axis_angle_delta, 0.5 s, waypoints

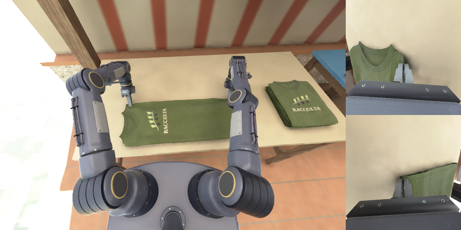R 598 -359 24, -42 -3 -90, -90 -7 43, 4. L 550 271 23, -42 -3 -91, 90 6 -42, 4. Base. Camera 43 0 732, 52 0 -86, 1 -100 0

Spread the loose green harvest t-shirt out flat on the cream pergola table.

right position: 0.0 0.2 0.1; rotation: 0.37 -0.89 -0.28 1.4; gripper: 3.4
left position: 0.1 -0.1 0.2; rotation: -0.01 -0.87 0.49 1.0; gripper: 3.5
